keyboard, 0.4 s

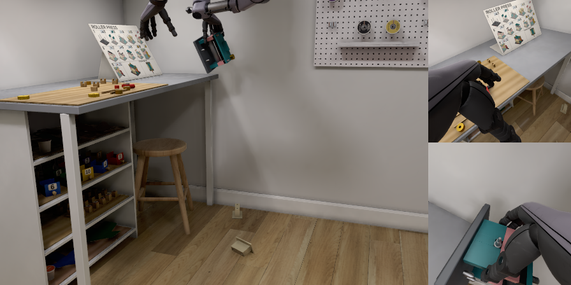R -23 4 2203, 0 98 18, 44 -16 88, 66, tips 15 -1 125, 24 86 125, 5 74 125, -13 76 121, -38 96 106. L -189 -17 1595, 29 91 30, 77 -3 -64, 96, tips 15 12 123, 26 -105 124, 5 -106 125, -16 -106 122, -40 -102 103. Base. Camera 998, 0 24 97, 100 1 0

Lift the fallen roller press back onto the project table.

R> x15 B 15 3 -1.1
